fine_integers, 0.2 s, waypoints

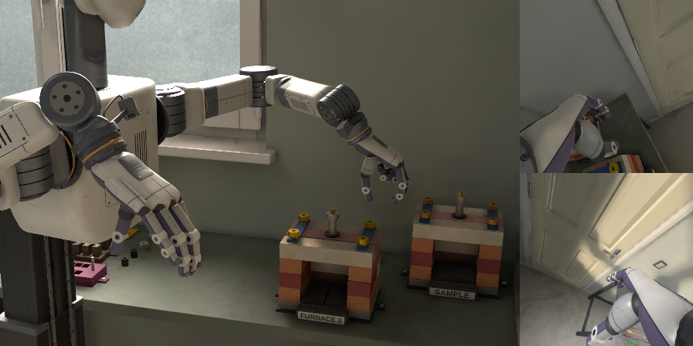R 420 -381 491, 0 0 -100, 100 0 0, 96, tips 15 -12 123, 21 106 124, 4 106 125, -13 107 122, -28 104 102. L 520 390 342, 0 0 -100, -97 -26 0, 40, tips 15 -19 125, 24 -75 125, 6 -74 125, -10 -40 66, -21 -39 59. Base. Camera 929 -1181 896, -39 87 -30, 91 41 0
42009,-38106,49069,-22218,-22193,7,9600,1498,-1205,12306,2111,10566,12424,396,10633,12532,-1253,10669,12162,-2814,10436,10222,52038,39012,34169,24900,-19108,14,4050,1498,-1906,12459,2393,-7484,12520,617,-7429,12544,-1017,-4027,6567,-2128,-3941,5914,0,0,0

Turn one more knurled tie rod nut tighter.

42000,-38092,49100,-22215,-22195,7,9600,1492,-1200,12307,2112,10562,12425,393,10631,12533,-1256,10666,12164,-2815,10434,10224,52131,38945,34276,24946,-19087,60,4085,1522,-1848,12439,2378,-7536,12522,606,-7450,12519,-1026,-4021,6553,-2127,-3948,5888,0,-2,-1
